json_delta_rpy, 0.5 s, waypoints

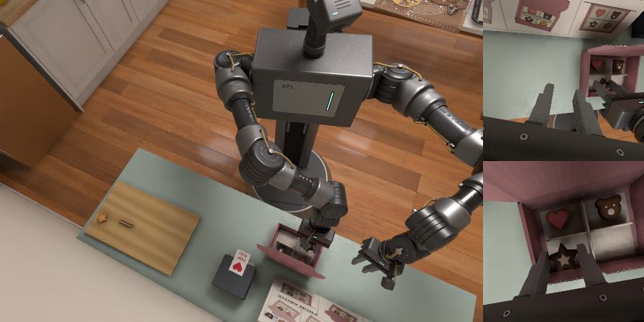R 544 78 61, 31 -9 -95, -29 -96 0, 38. L 600 222 183, 16 -33 -93, -46 -86 22, 28. Base. Camera 768 -51 1181, -42 -13 -90, -16 98 -7

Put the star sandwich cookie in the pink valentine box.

{"right": {"position": {"x": -1.4, "y": 0.0, "z": -38.8}, "rotation": {"roll": 0.0, "pitch": -0.1, "yaw": 0.0}, "grip": 0.31}, "left": {"position": {"x": 0.1, "y": -0.4, "z": 0.1}}}
